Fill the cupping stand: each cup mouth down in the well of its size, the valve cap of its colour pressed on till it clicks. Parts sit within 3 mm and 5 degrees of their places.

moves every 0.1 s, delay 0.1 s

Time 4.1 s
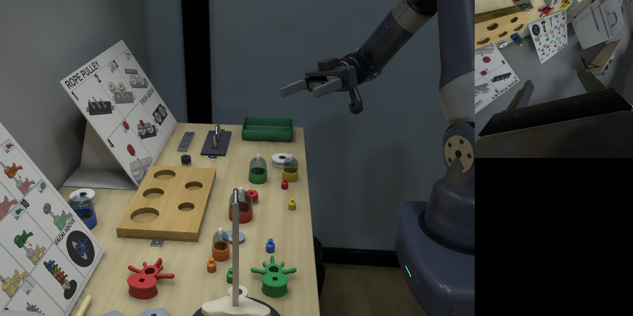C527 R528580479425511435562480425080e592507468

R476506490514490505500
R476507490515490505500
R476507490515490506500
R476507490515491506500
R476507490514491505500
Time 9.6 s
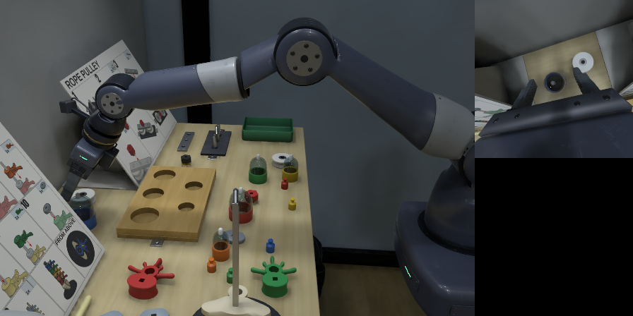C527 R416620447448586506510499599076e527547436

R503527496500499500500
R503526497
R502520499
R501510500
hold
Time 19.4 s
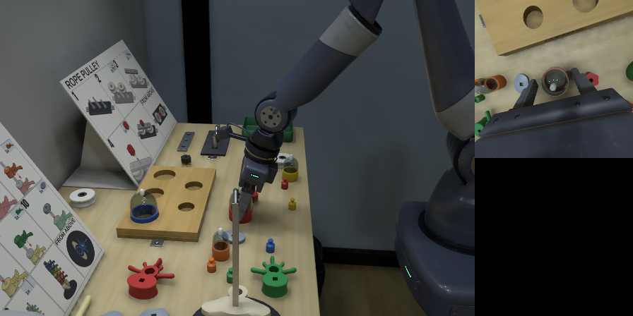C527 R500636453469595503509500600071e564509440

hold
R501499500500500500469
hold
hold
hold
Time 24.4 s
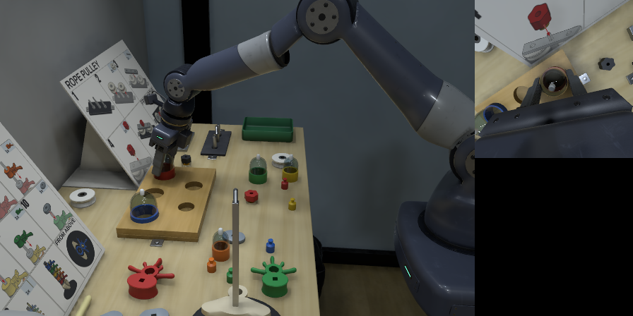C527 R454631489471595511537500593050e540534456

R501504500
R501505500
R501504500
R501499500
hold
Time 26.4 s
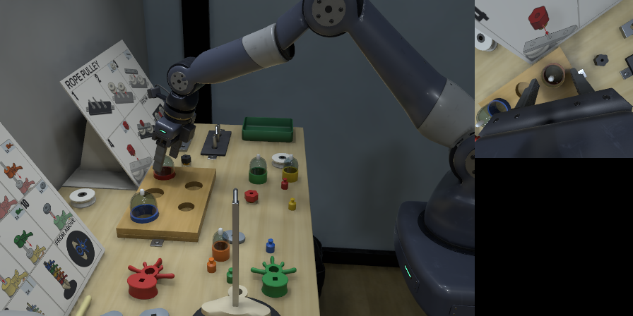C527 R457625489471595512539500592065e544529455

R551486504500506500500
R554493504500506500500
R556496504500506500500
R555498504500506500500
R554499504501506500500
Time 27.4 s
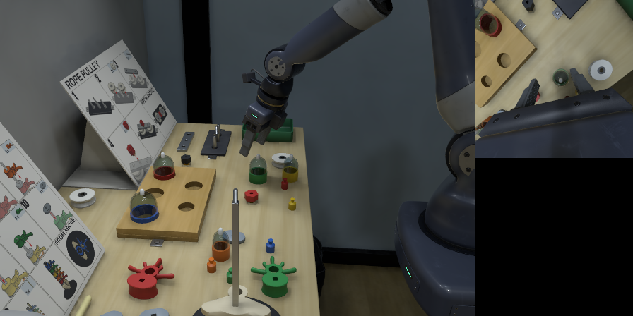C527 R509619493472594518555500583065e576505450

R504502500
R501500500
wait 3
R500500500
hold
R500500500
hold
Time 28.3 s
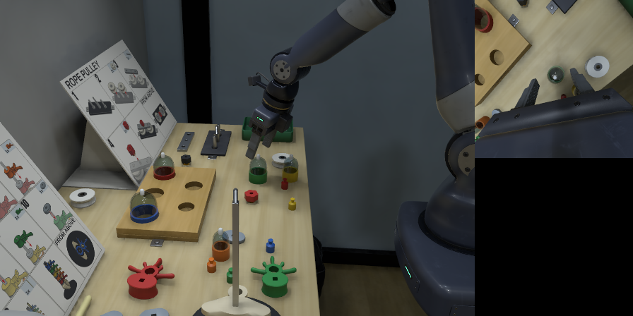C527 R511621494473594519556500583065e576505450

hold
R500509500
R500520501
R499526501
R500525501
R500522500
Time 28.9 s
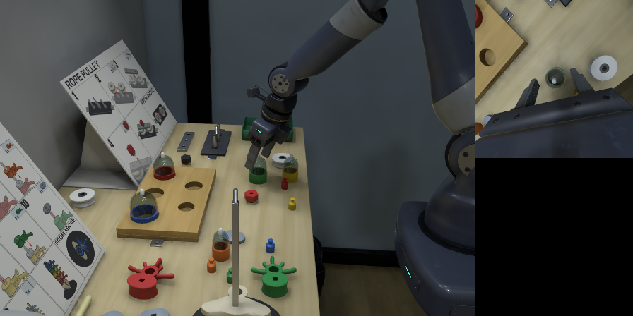C527 R511630494473594519556500583065e572508453

R500517500
R500509500
hold
hold
R501499500499500501468
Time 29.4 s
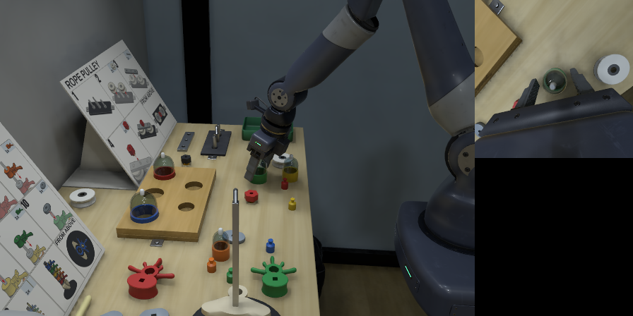C527 R510636494473594519556500583065e567511456

hold
R501500500500500500500
hold
hold
hold
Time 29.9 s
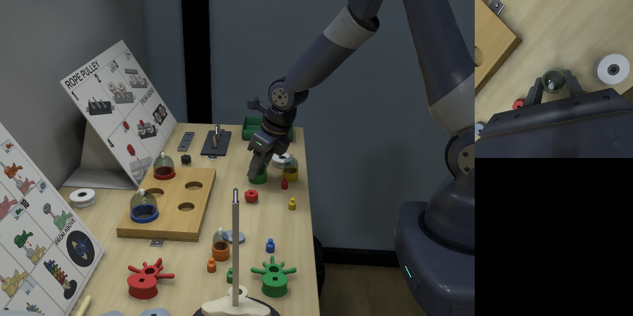C527 R511636494473594518556500583044e567511456

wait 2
R500488500
R499475499500499500500
R492463496500496500500
R483459493500494500500
R470464487500493500500
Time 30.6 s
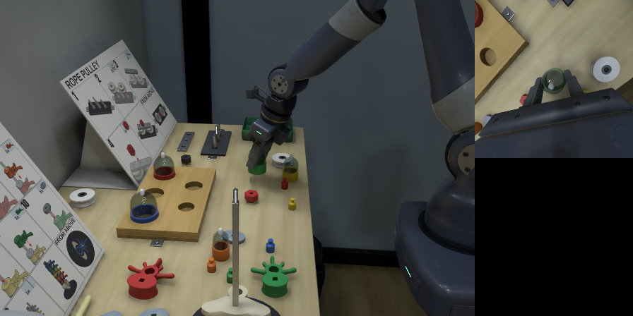C527 R508624493472594517553500585044e574506451

R460475483500492500500
R453487480500492500500
R450494479500492500500
R451498479500492500500
R452499479500492501500
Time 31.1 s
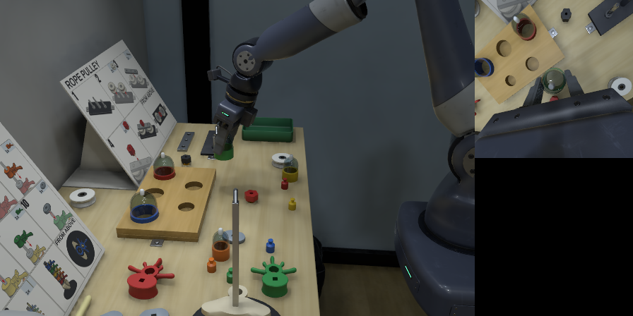C527 R487615484471595513541500591044e567509448

R451500479500492501500
R451502479500492501500
R455506481500493501500
R462510483500494501500
R470515486
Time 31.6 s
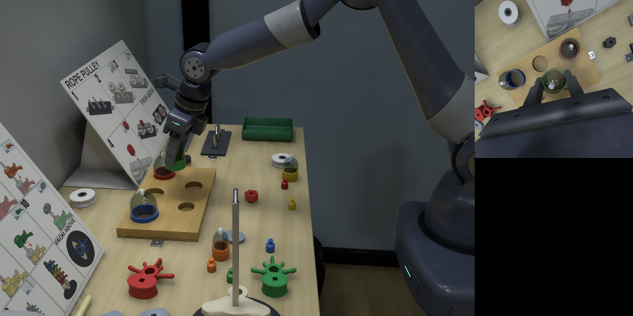C527 R461616472469595509527500596044e551519446

R479518491
R488520495
R495518497
R499511499
hold
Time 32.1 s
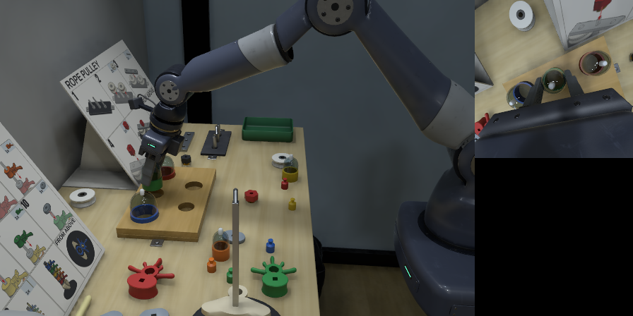C527 R450627467468594508525500597044e541529445

hold
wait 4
R501498500
hold
hold
hold
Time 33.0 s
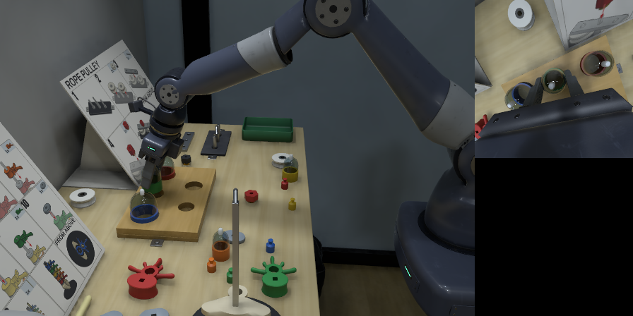C527 R450627467468594508525500597044e541529445

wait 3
R501500500
R502502500
R502504500
R501504500
R501504500
R501504500
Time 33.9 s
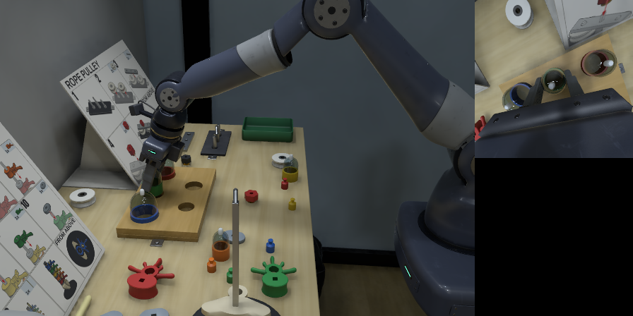C527 R450629467468594508525500597044e540530446

R501505500
R501505500
R501504500
R501504500
R501505500
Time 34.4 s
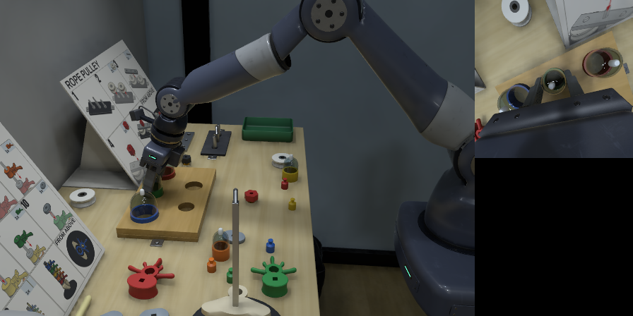C527 R450632467468594508525500597044e539531446

R501505500
R501504500
hold
R501499500
hold
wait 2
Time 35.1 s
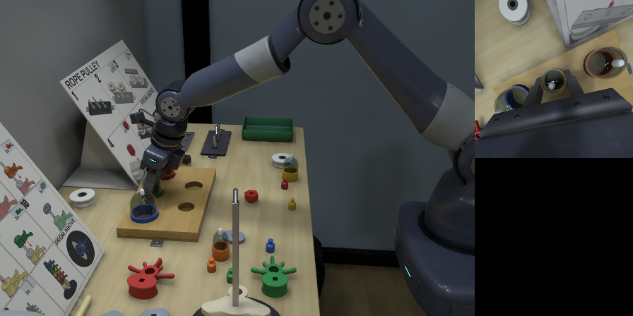C527 R450633467468594508525500597044e539532446

hold
hold
R501499500500500500515
hold
hold
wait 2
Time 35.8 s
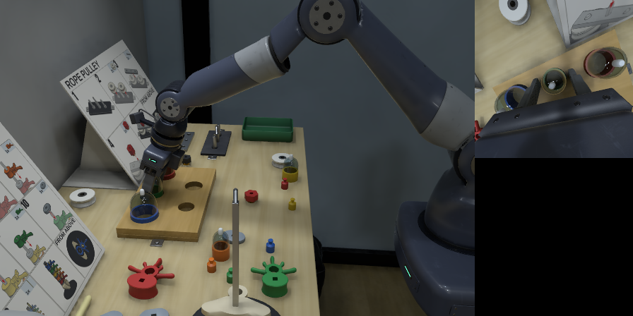C527 R450633467468594508525500597059e538532446

hold
R504487500
R509475501500502500500
R522469505499506500500
R535471510499510499500
R545478514500511499500
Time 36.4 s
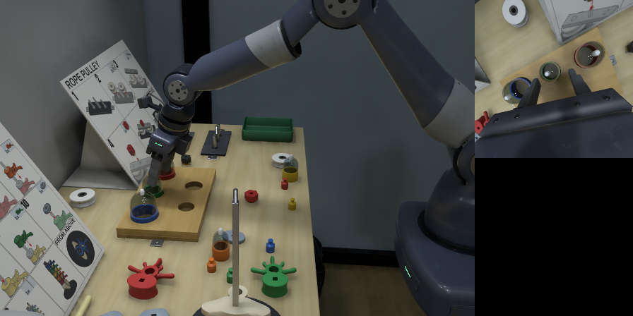C527 R457623469469594509530501595059e544525445

R551487517500512499500
R553494519500512499500
R554498519499512499500
R554499519499511499500
R554499519500511499500
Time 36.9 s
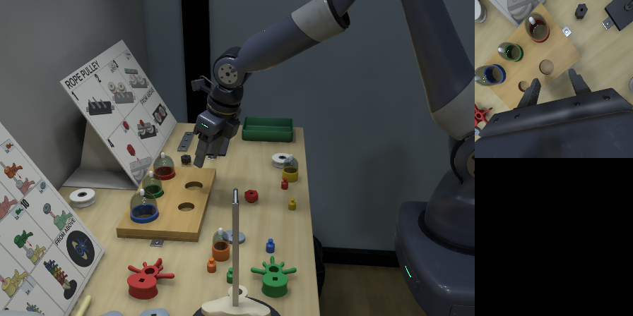C527 R484618479473595515551501586059e561512446

R553499519500512499500
R554499519500512499500
R553499518500512499500
R553500518500511499500
R549502517500509499500
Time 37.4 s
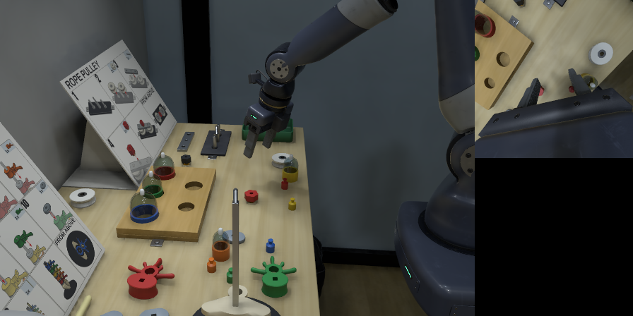C527 R513618489477595520569501573059e577504446

R543504516500508499500
R531507511
R521509507
R511507503
hold
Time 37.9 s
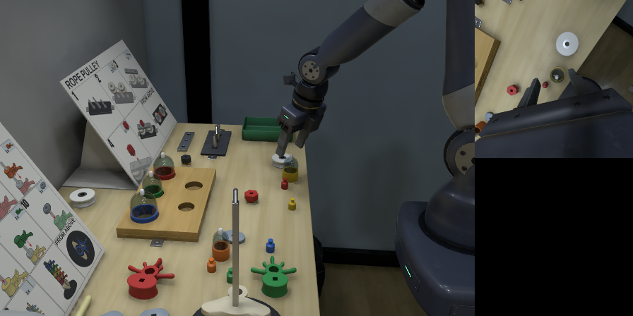C527 R531621496480595522575500567059e585501447

R500500500
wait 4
R500500500
hold
hold
R500509500500501501500
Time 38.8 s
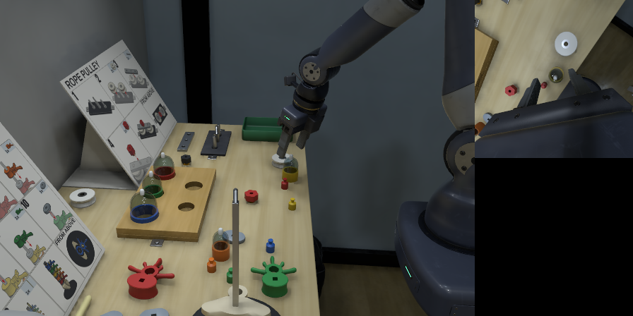C527 R531622496480595522575500567059e585502448

R500518500
R500523501
R500524501
R500522500
R501516500
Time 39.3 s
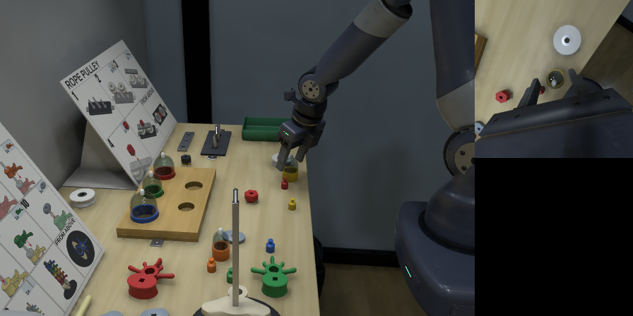C527 R531633496480595522575500566059e577506454

R501508500
hold
R500500499
R500500499500500500469
hold
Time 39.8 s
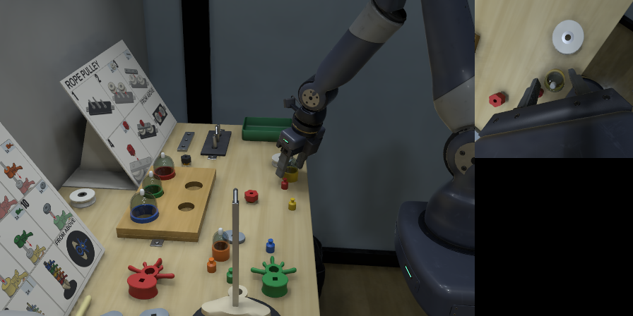C527 R531636496480595523575500566059e576507456

hold
hold
hold
hold
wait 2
R501488500
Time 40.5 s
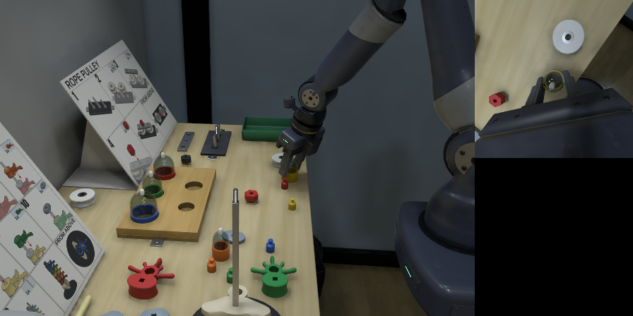C527 R531636496480595523575500566038e576507456

R499476500500499500500
R493466498500495500500
R485461495500491500500
R472465491500489500500
R461475487500488500500
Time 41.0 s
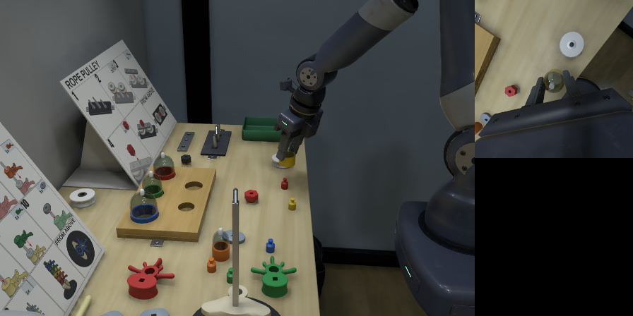C527 R527622495478595521570500571038e584502448

R454485485500488500500
R451492484500488500500
R451497484500488500500
R450500483500488501500
R451502483499488501500
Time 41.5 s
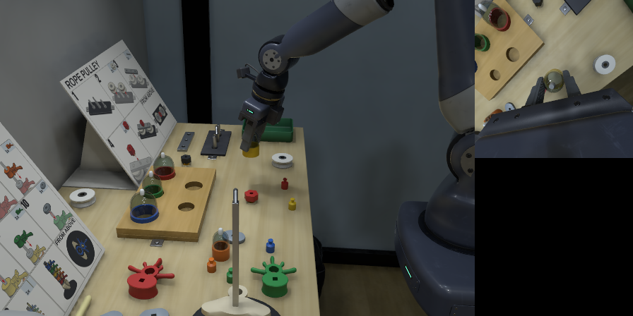C527 R503614487475595516553499585038e575504446

R452503484499488501500
R456507485500490500500
R464512487500492500500
R472516491500495501500
R480519494
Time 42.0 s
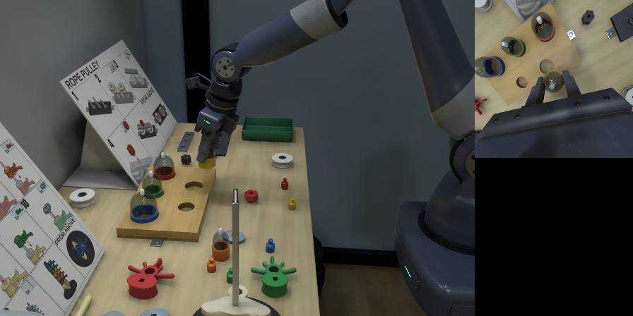C527 R479618478473596510535500594038e560513447

R489519496
R495517498
R499510499
hold
R502499500
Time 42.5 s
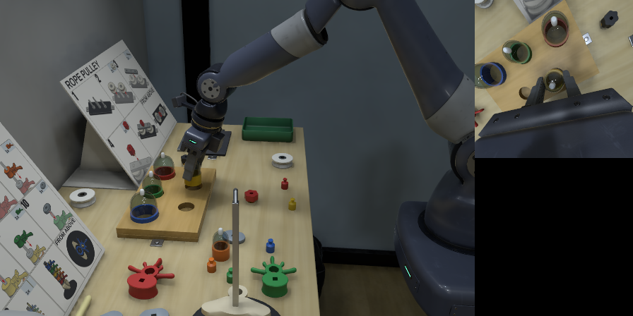C527 R472627476471595510533500594038e552519448

hold
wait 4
R502499501
hold
R501499500
hold
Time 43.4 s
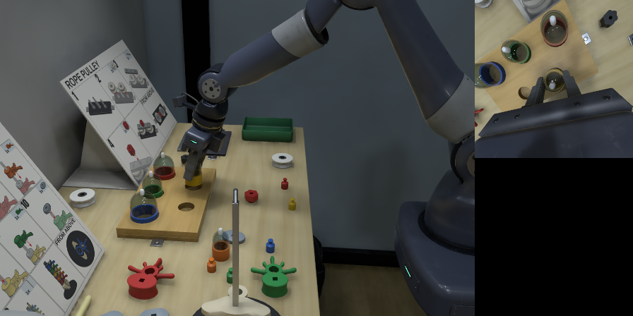C527 R473627476471595510533500594038e552518448

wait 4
R501500500
R501502501
R501504502
R501504501
R501505500
R501505500
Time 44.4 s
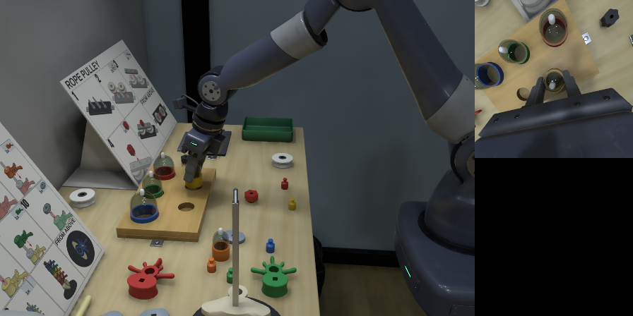C527 R473629476472595510533500594038e552519449

R500505500
R501504500
R501504500
R501505500
R501505500
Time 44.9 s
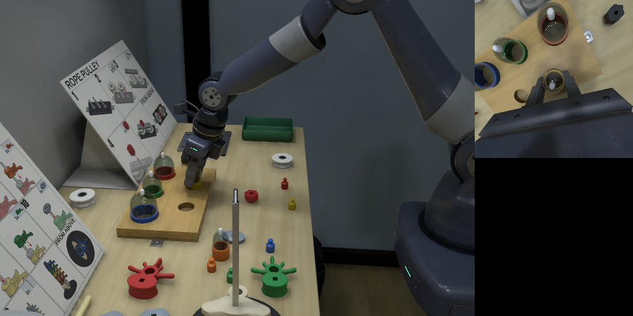C527 R473632476472595510533500594038e550521449

R501505500
R501504500
R501499500
hold
hold
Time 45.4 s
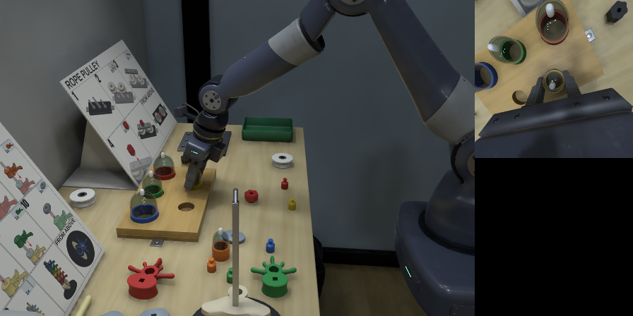C527 R473633476471595510533500594038e550521450

hold
hold
hold
R500499500500500500515
hold
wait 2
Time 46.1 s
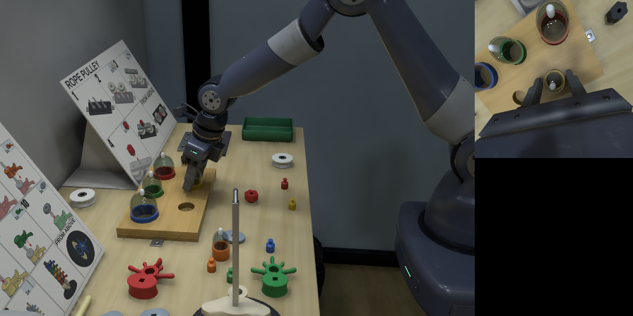C527 R473633476472595510533500594053e550521450

hold
hold
R503487499500499500500
R505475497500497500500
R508466488500491501500
R511466476500485501500
